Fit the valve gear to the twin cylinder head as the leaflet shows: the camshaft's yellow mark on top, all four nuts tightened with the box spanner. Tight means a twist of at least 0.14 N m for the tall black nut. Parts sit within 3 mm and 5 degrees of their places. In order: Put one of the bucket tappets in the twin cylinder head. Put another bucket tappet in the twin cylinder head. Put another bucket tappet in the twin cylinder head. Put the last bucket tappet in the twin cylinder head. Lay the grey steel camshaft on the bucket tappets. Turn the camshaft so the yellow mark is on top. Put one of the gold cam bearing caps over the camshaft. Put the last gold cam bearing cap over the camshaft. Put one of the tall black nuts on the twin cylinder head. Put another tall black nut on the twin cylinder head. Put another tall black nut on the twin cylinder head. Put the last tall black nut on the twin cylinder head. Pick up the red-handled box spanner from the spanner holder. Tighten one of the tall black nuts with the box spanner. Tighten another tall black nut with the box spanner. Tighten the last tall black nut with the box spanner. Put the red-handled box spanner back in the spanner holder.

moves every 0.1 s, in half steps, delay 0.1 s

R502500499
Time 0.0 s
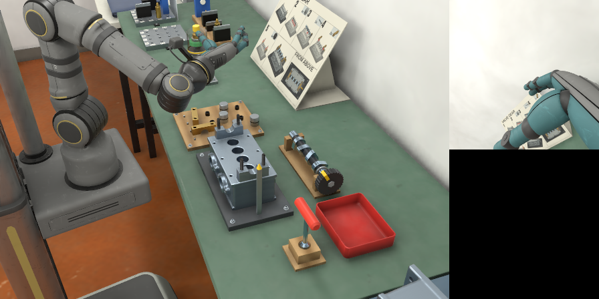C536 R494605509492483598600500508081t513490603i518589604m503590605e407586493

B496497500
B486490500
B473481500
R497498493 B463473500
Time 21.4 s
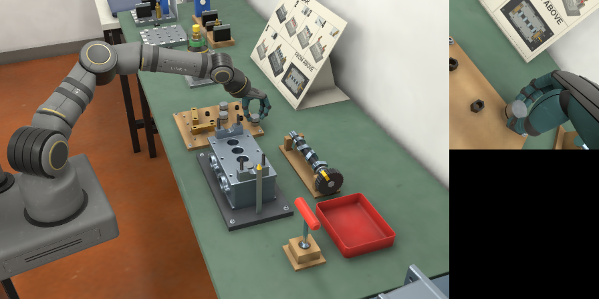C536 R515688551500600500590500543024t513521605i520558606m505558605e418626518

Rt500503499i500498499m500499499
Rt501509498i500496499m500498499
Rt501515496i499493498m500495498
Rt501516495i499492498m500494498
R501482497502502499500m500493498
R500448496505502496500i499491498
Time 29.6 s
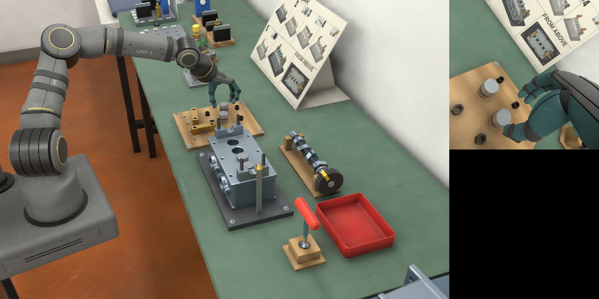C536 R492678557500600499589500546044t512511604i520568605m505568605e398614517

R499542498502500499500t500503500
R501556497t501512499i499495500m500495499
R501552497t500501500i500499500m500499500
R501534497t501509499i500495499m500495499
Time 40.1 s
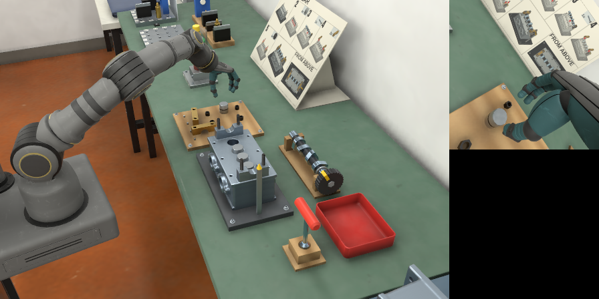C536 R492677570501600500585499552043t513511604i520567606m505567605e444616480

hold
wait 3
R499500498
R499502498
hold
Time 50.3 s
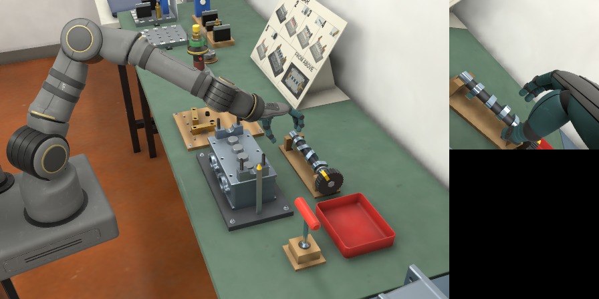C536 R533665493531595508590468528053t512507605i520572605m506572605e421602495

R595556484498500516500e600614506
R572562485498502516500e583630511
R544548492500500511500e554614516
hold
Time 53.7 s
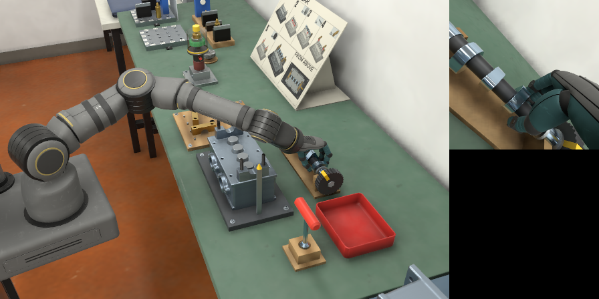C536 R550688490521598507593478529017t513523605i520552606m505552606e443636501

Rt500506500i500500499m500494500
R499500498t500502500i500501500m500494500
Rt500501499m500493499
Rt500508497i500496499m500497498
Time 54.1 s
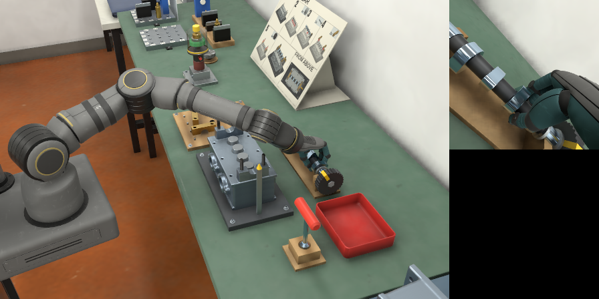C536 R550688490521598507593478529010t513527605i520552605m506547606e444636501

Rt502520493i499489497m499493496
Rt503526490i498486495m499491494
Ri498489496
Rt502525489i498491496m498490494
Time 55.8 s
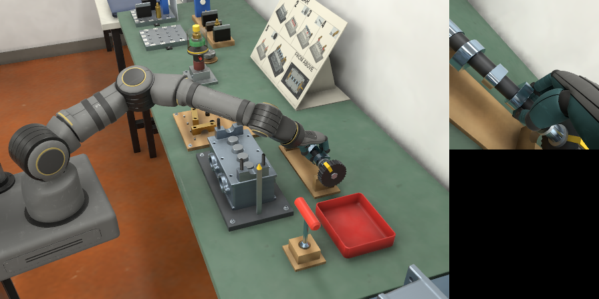C536 R550683491521598507593478529000t513535602i518546603m506542603e443635501

R471432488
R460432488498500505500
R451430486499500507500
R443428483497500508500
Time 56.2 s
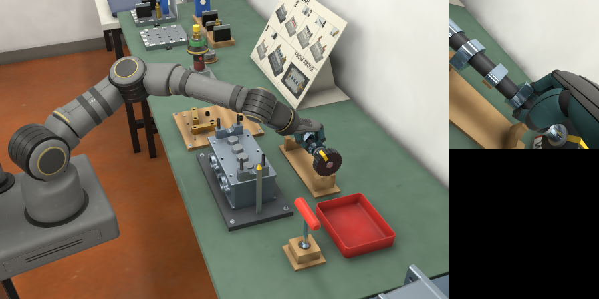C536 R546674489519598506594480529000t513535602i518546603m506542603e440629502

R438428480498500510500
R433430478498500510500
R428432478496500510500
R425436477496500510500
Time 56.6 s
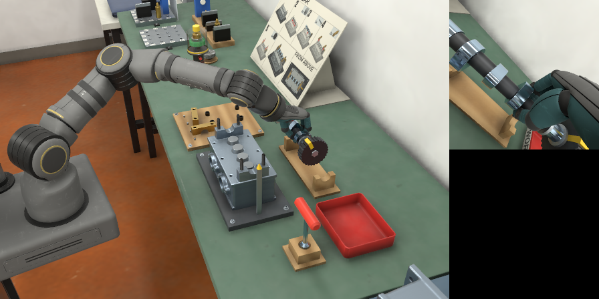C536 R535663486514599504594485529000t513535602i518546603m506542603e434622504

R423440476496500510500
R421446476498500512500e457470511
R418454475498500512500
R416466474498500512500
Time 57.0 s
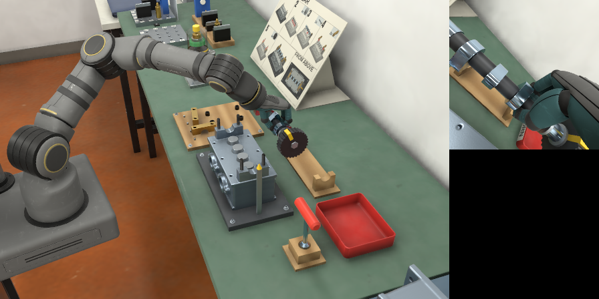C536 R523655482508600502595491529000t513536602i518546604m506542603e426615506

R416482474496498510500
R424506478496498510500
R438528482e470498517
R460542488499500507500
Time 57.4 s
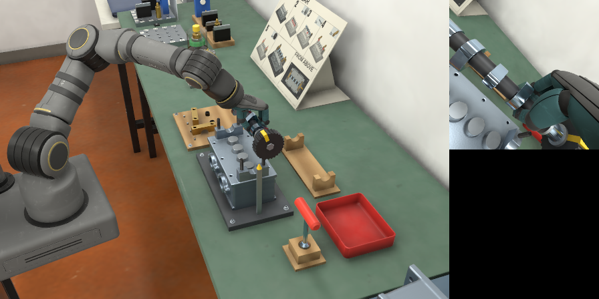C536 R509654478503600501595497530000t513536602i518546604m506542603e419612508

R477546492498500505500
R490532496
hold
hold
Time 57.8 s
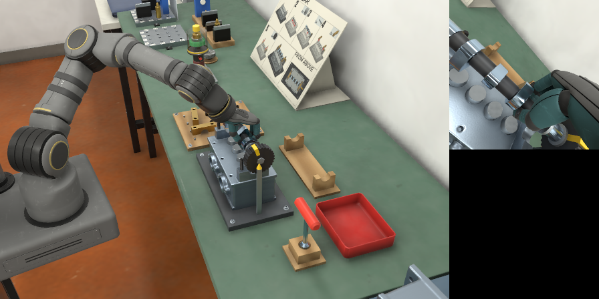C536 R505662477500600500595500530000t513536602i518546604m506542603e417613511

R499494498
hold
hold
R497500499502504499500t503524487m498489493
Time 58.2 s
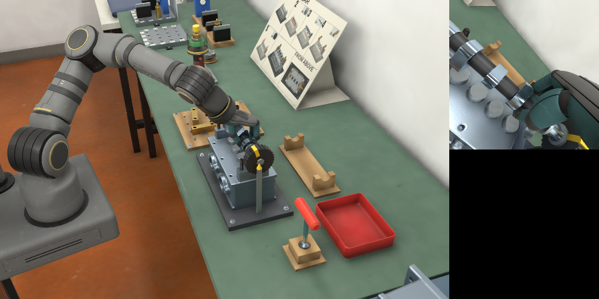C536 R505662477500600500595500530000t513536602i518546604m506542603e417613511

R497508497504506500500
R497514497504508500500
R498516496i499486494m500490494
R498516496
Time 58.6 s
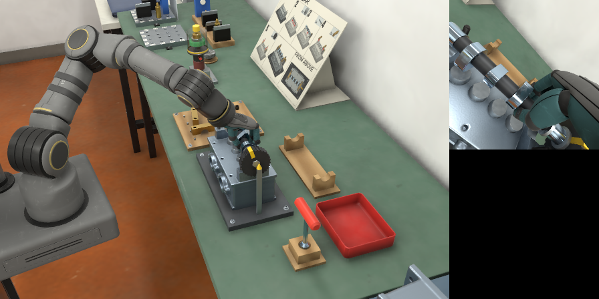C536 R505664477500600501596500527000t513536602i517547604m504541602e417613511

R500516496m500492496
hold
R502502499i501485493
Rt502524488m498490494
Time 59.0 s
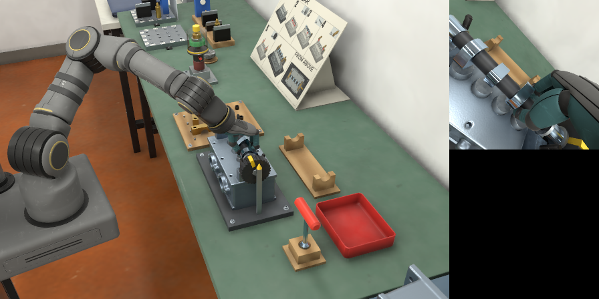C536 R505668476500600502596500527000t513536602i516547604m506541603e417614511

hold
R499492498i500487494m498489493
hold
Rt502524487i501486494m499490494
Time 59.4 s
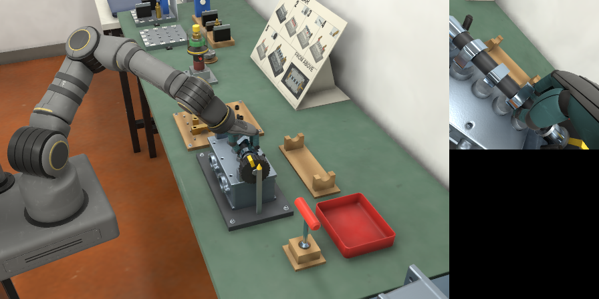C536 R504668477500600502596500526000t513536603i516546603m505541603e417614511

hold
hold
R497492499i497494498
hold
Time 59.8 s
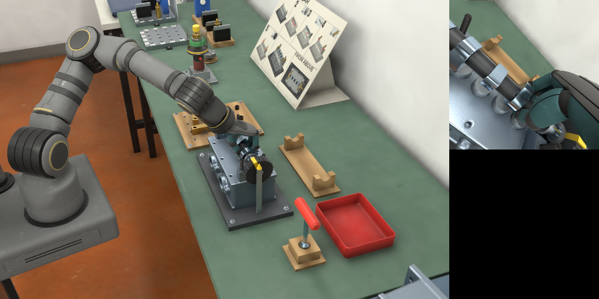C536 R504668476500600502597500526000t513535603i521543603m506541603e417614511

hold
Ri498489495
hold
hold
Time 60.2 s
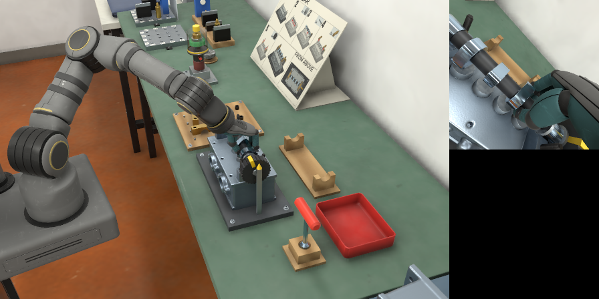C536 R504668476500600502596500526000t513536602i519546604m505541603e417614511

R499496498500498500500
R499500498
R501504497500496500500e507506501
R502504499500494500500
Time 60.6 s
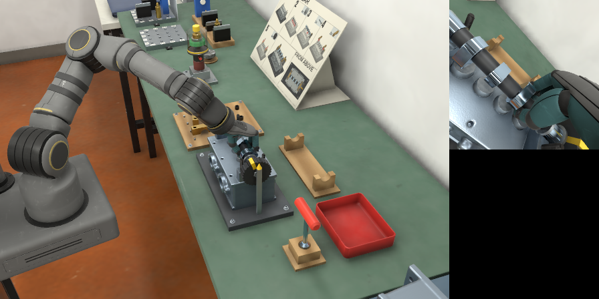C536 R504669476499600502596500527000t513537602i520545603m505541603e417614511

hold
R500496500
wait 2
R499500498t501513494i499495498m500495497
R497500499t500501500i500499500m500499500
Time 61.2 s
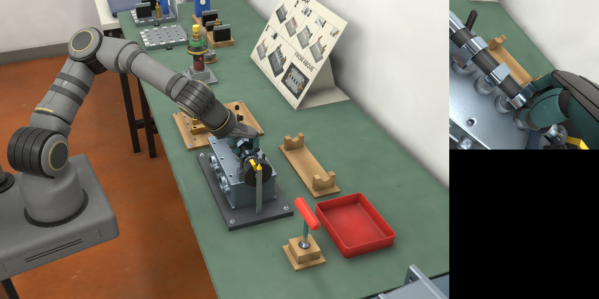C536 R504670476499600502596500530000t513537602i520545603m505541603e418614511

Rt500499500i500501500m500501500
Rt500499500i500502500m500502500
Rt500499499i500503500m500503500
Rt500499499i501503500m500503500
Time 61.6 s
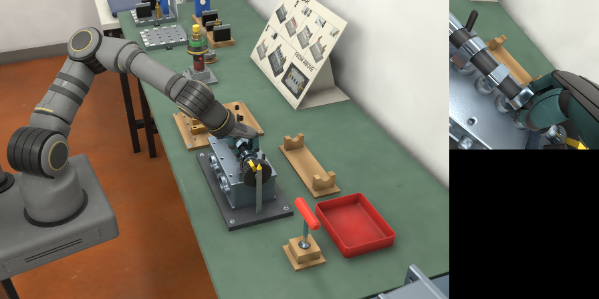C536 R504670476500600502596500530000t513534603i520546603m505542603e418614511

Rt500490501i501512502m500514502
Rt500481501i502520502m500523502
Ri502524502m500525501
Rt500489501i500524500m499522500
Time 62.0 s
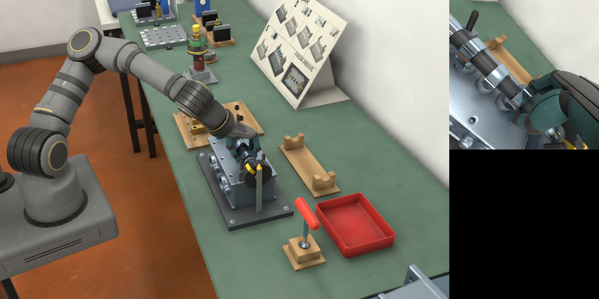C536 R504669476500600502596500529015t513525604i520554604m506552604e418614511

R502502499i499511500m499510501
Ri499497500m500498501
Ri500490501m500493501
R499500498
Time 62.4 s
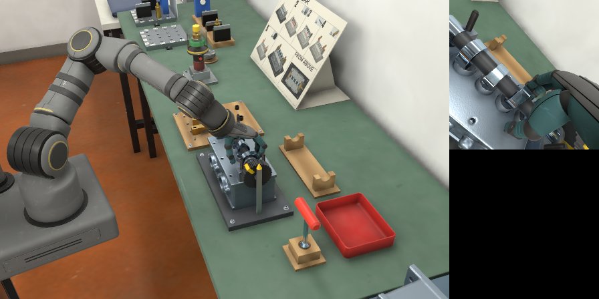C536 R504670476500600502596500530045t513514604i520573605m505571605e418614511

R497500499
R495500498
hold
R497498497
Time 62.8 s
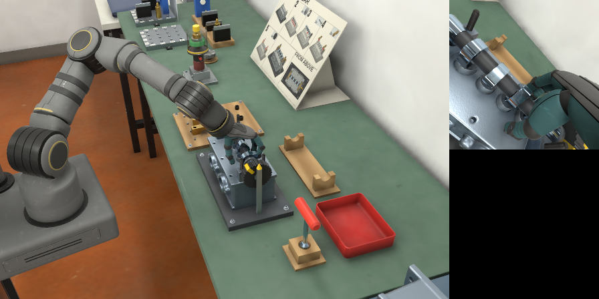C536 R504670476500600502596500530038t513514605i520564605m505565605e418614511

hold
R497498499
hold
R499500498
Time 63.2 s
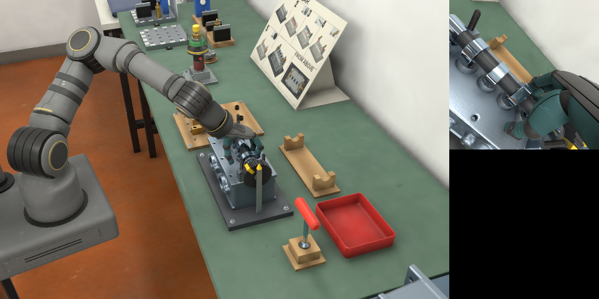C536 R503670476500600502596500530038t513514605i520564605m505565605e417614511

hold
Ri499499500
hold
hold
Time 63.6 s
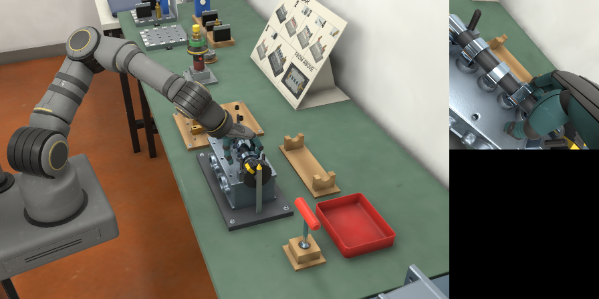C536 R503670476499600502596500530038t513514605i520565605m505565605e417614511

hold
hold
R502500499
Rm501499500
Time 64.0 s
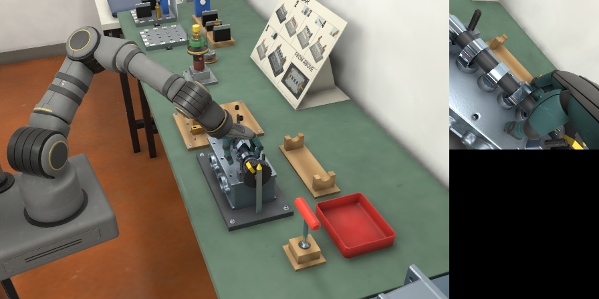C536 R503670476499600502596500530037t513514605i519564605m505565605e417614511

hold
hold
R500498500503500486500
R501494502506500474500
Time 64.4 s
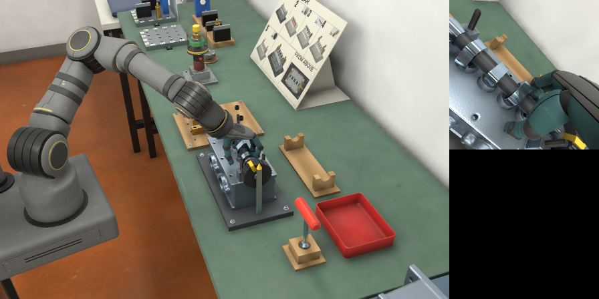C536 R503670476499600502596500530037t513515605i519564605m506564605e417614511

R500492500509500464500
R502492499511500459500
R502492499511500459500i501500500e477492503
R502494499511502459500
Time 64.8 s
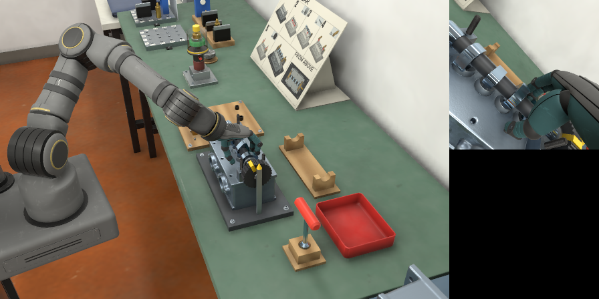C536 R504669476517598506594482529037t513515605i519564605m506564605e413611511

R502494499511502459500m499500500
R502494499510502461500
R501496497508500473500
hold
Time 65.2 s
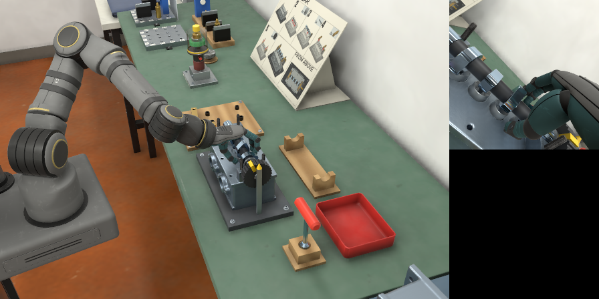C536 R505668477540591512587459527037t513515605i520564605m505564605e411611512

hold
hold
hold
Rt500503500i500497500m500497500
Rt500505500i500495500m500495500
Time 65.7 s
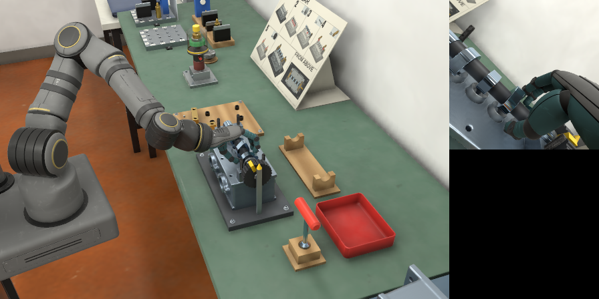C536 R505667477545588514584453526037t513515605i520564605m505564605e411611512

Ri500495500
Rt500505500i500495500m500495500
Rt500504500i500495500m500495500
Rt500504500i500499500m500494500
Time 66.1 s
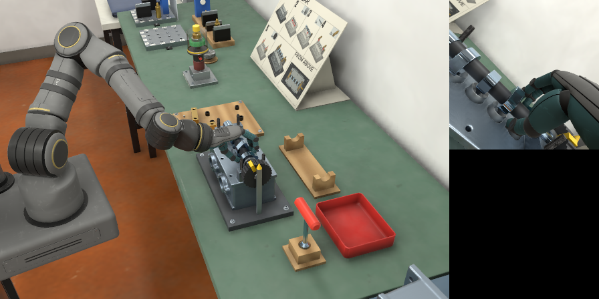C536 R505667477545588514584453526027t513520605i520558606m505560606e411611512

Rt500505500m500494500
Rt500505500m500494500
Rt500505500m500494500
Rt500501500i500499500m500498499
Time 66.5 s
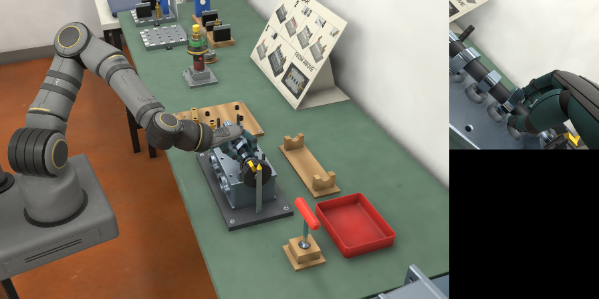C536 R505667477545588514584453526019t513525605i520558605m506555607e411611512

Rt501512496i499493498m499492496
Rt502524490i498487496m499487493
Rt503527488i498486496m499485493
Rt503529486i498487495m499484492
Rt502522491i499490497m498487494
Rt502520491i499491497
hold
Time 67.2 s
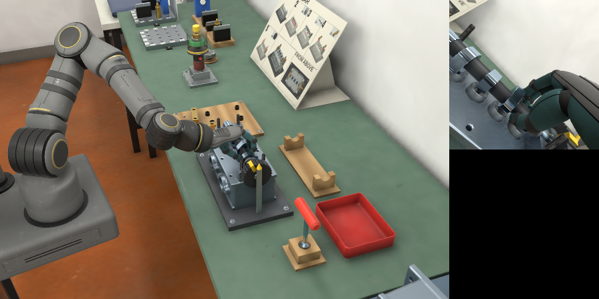C536 R505667477545588514584453526015t513527604i520554605m507554605e411611512

Rt502522491i499490497
Rt503526489i499489496m500486493
R501498497498500505500t504530486i498487495m499483492
R504496498495500515500t503527488i498488496m499485493
R504496500492500523500t502521492i499492498m499488495
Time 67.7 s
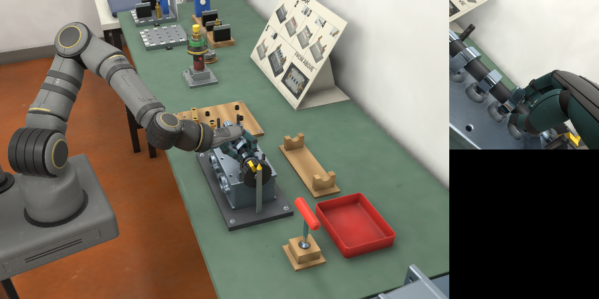C536 R505667477545588514584453526015t513527604i520554605m506553605e411611512

R504496498491502530500t503524490i499490497m500487494
R504496500491502530500t504527488i499489496m500485493
R506496500491500532500t504530485i499487495m500484492
R506496500491500532500
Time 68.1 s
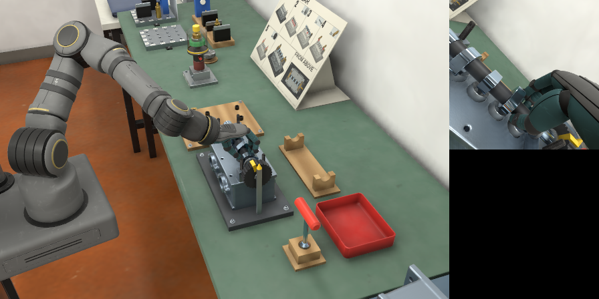C536 R505667477529595509591470528015t513527604i519554605m505553605e411610511

R504496500490500532500t502524490i499491497m499487494
R505496502489500531500t502523491i498492498m497488495
R505496502489500531500
R504496500491500525500t502522491i499492498m498489495
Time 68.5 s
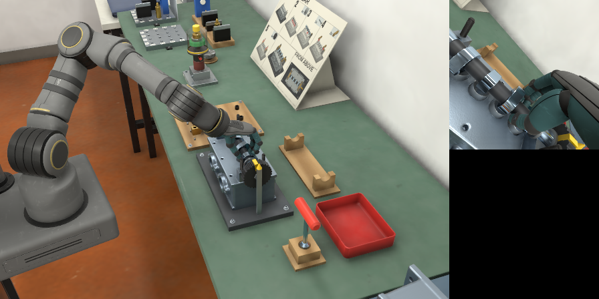C536 R505667477511599503595489529015t513526604i520554605m506553605e414611510

Rt502525489i499490497m499487494
Rt503528487i499489496m499486493
Rt504531485i499487495m499484492
Rt503524490i499491497m500487494
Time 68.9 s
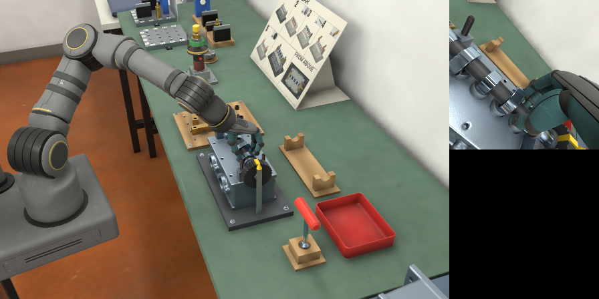C536 R505667477502600500595498530014t513526604i520553605m504553605e416612510

hold
Rm500488494
Rt502522491i499492497m499489495
R502496499
hold
R502494499
Rt502525489i499491497m499487494
Rt503528487i499489496m499486493
Rt503531485i499488496m499485493
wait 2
R501494497502500495500
R499494498504500490500
R499494498504500490500
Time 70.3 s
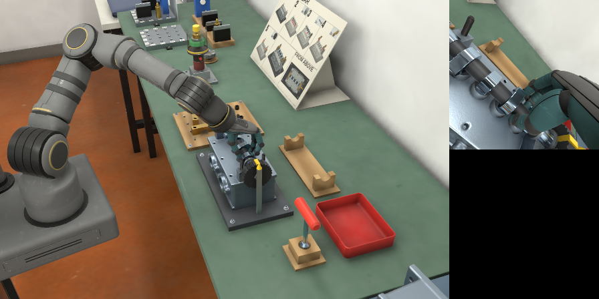C536 R505667477503600501595497530015t512526604i520553604m504553605e416612510

hold
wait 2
Rt503524490i499491497m500488495
Rt501509497i500497499m500496498
Rt500499500i500501500m500501500
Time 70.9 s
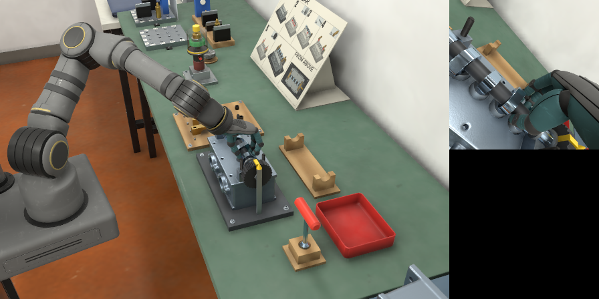C536 R505667477507600502595493530015t512526604i520553605m504553605e415611510

Rt500499500i500501500m500501500
Rt500499500i500502500m500502500
Rt500499500i500503500m499502500
Rt500494499i500506500m499506499
